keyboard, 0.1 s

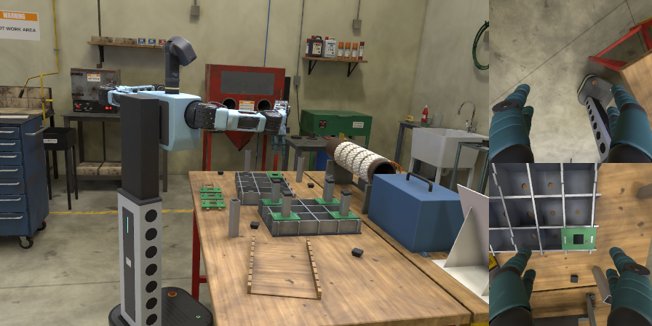R 194 420 1903, 0 100 0, -7 0 100, 111, tips 19 -64 131, 19 64 131, -19 64 131, -19 -63 132. L -482 390 2206, 0 100 -1, 91 0 -41, 112, tips 19 66 131, 19 -66 131, -19 -66 131, -19 66 131. Base. Camera 619, 1 25 97, 100 -6 0

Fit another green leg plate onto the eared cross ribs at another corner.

R> s2 L> r1 s2 B -14 -18 -0.8
